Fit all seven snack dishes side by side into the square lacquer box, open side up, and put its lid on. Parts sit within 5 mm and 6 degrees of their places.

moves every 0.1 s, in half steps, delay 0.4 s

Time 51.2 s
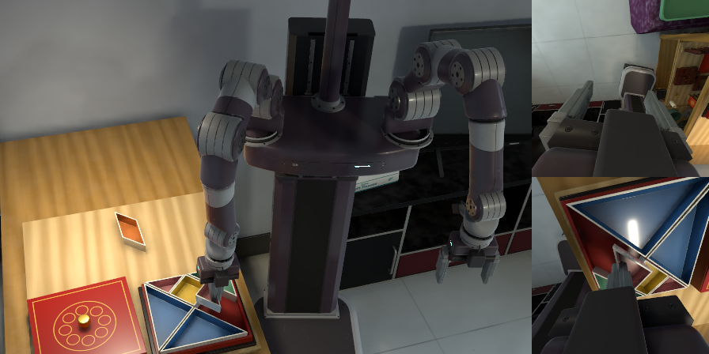C540 R479847544492600498405492471002e484721546 L621804528500600501400500497094e611687563

R500524500
R498526502
R498524502
R498522502
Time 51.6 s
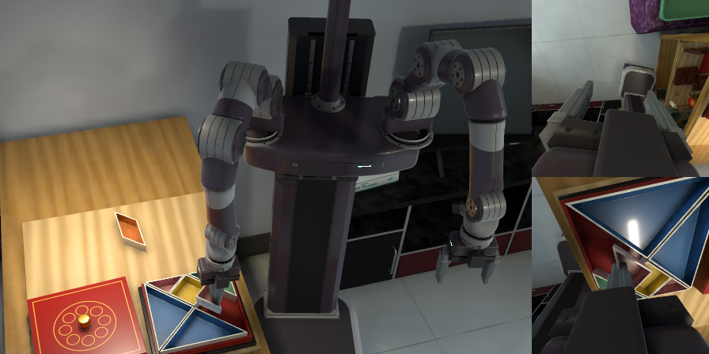C540 R480850544492600497405492471002e484724545 L621804528500600501400500497094e612687563

R498518502
R498512502
R500506502500500500520
R500502502
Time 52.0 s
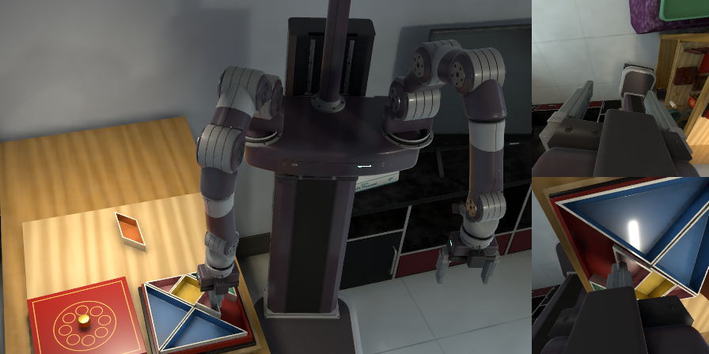C540 R479855544492600497405492471002e484729545 L621804528500600501400500497094e611687563

hold
hold
hold
hold
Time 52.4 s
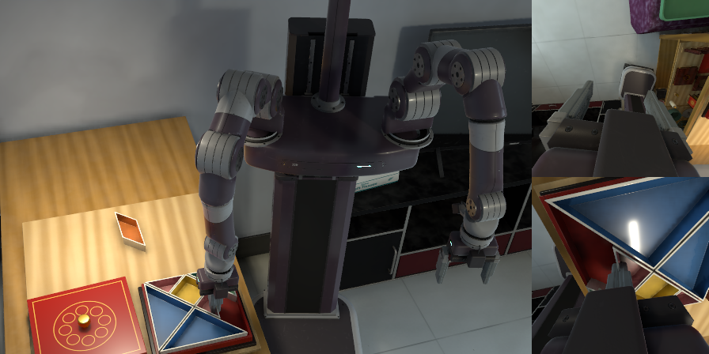C540 R479858544492600497405492471022e483732544 L621804528500600501400500497094e611687563

R502466502501500490500
R502438502503500484500
R483438509
R463460515502500496500
R438480525
R417492533502498500500
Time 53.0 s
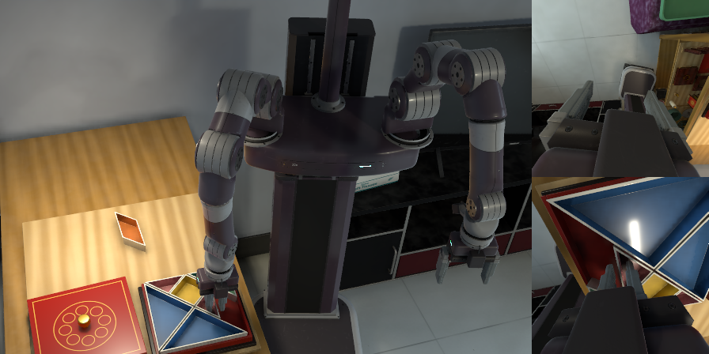C540 R479854544497600498404496471022e481725548 L621804527500600501400500497094e611687563

R404498546e411498537 Le500500502
R399498556500498500500
R402500570500498500500
R407498579
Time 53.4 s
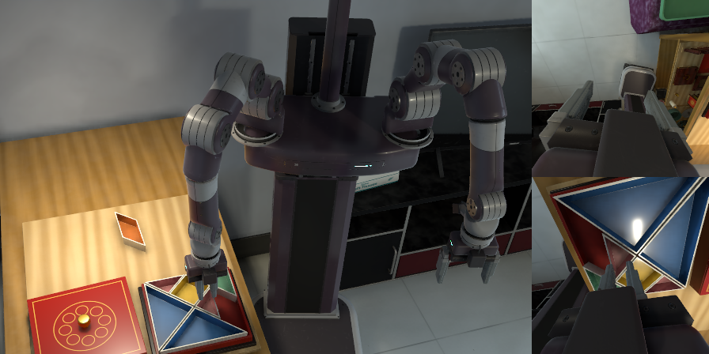C540 R470847547500600499404499471022e470720554 L621804528499600501400500497094e612687563

R413498585500498502500
R420498592500496502500
R426496598
R431496605502498500500e444498594 Le500500502
